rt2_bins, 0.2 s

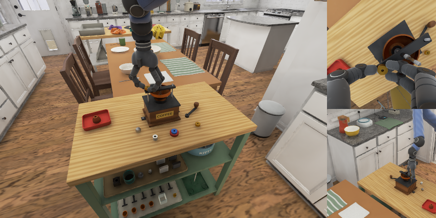R 746 44 174, -1 -1 -100, -38 -93 1, 19, tips 0 -22 158, 15 19 159, -15 20 159. Base. Head -3 38. Camera 142 -6 526, 79 -3 -62, -4 -100 0

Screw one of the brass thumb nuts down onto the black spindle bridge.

0 128 128 128 130 128 143 225 128 128 128 128 128 128 128 128 128 128 128 128 128 128
